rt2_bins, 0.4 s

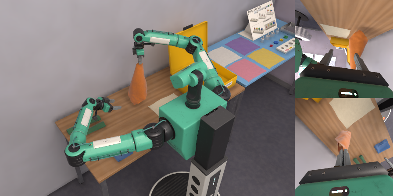R 632 -70 401, 0 -1 -100, -89 45 0, 2. L 519 212 254, 1 -87 -49, 100 1 1, 70. Base. Camera -674 847 1519, 59 -44 -67, -61 -79 -1

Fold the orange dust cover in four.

0 98 144 148 129 128 174 255 128 128 128 128 128 128 93 128 128 128
